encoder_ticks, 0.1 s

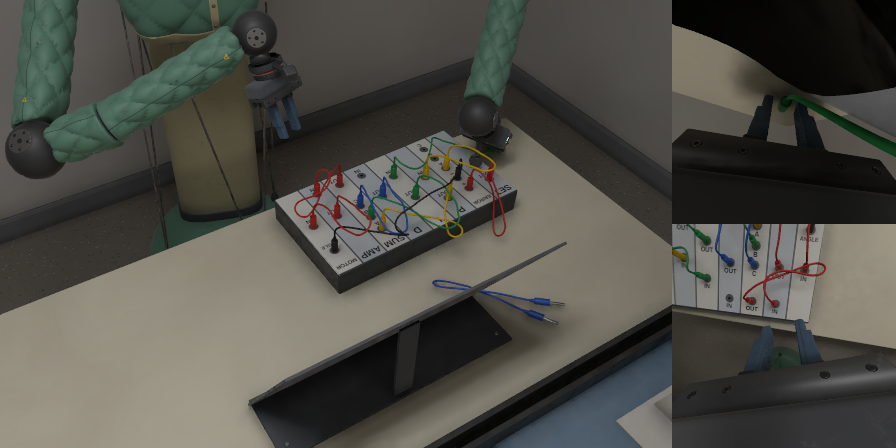R joints 56 15 -70 123 47 -102 51, 563 165 1034, 28 23 -93, 64 -77 0, 29. L joints 81 82 -119 109 65 -92 -12, 453 690 819, -42 45 -79, -73 -68 0, 29. Torso joints 770. Camera 1775 8 1938, -70 15 -70, 21 98 0
2687,2218,1254,3451,2587,885,2629,29,2970,2982,694,3285,2787,1002,1909,29,770

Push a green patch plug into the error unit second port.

2687,2218,1254,3451,2587,885,2629,29,2970,2982,694,3284,2788,1002,1908,29,770
